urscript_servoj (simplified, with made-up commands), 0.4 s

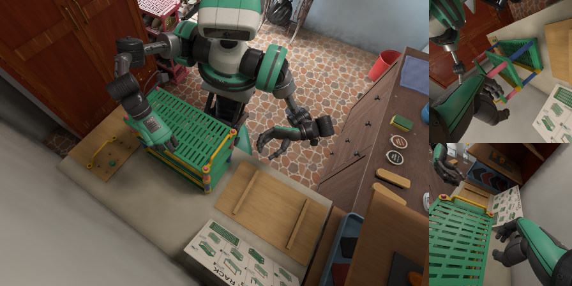R joints 121 21 -84 61 117 -82 -15, 556 -14 1213, -10 -2 -99, 47 88 -6, 23, tips 15 28 124, 24 66 125, 6 66 125, -10 41 66, -22 39 59. L joints 11 38 40 126 106 -92 -126, 418 300 1114, 91 -35 -22, 40 88 27, 34, tips 15 -22 124, 21 -71 125, 4 -71 125, -13 -72 121, -27 -74 109. Torso joints 242. Base. Camera 793 245 1820, -43 -17 -89, -39 92 1
right: servoj([2.1143, 0.3645, -1.4666, 1.0618, 2.0446, -1.4328, -0.2535])
right: rq_move(193)
right: set_thumb([0.015, 0.028, 0.124])
right: set_index([0.024, 0.066, 0.125])
right: set_middle([0.006, 0.066, 0.125])
right: set_ring([-0.010, 0.041, 0.066])
right: set_little([-0.022, 0.039, 0.059])
left: servoj([0.1901, 0.6606, 0.6938, 2.2033, 1.8508, -1.6101, -2.1953])
left: rq_move(165)
left: set_thumb([0.015, -0.022, 0.124])
left: set_index([0.021, -0.071, 0.125])
left: set_middle([0.004, -0.071, 0.125])
left: set_ring([-0.013, -0.072, 0.121])
left: set_little([-0.027, -0.074, 0.109])
set_torso([0.242])
set_base([0.000, 0.000, 0.0000])

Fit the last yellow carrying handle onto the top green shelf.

right: servoj([2.1876, 0.6535, -1.6120, 1.3817, 1.8757, -1.3152, 0.1792])
right: rq_move(191)
right: set_ring([-0.010, 0.041, 0.065])
right: set_little([-0.022, 0.039, 0.058])
left: rq_move(166)
left: set_thumb([0.016, -0.022, 0.124])
left: set_index([0.021, -0.072, 0.125])
left: set_little([-0.027, -0.073, 0.109])
set_base([0.000, 0.000, -0.0002])
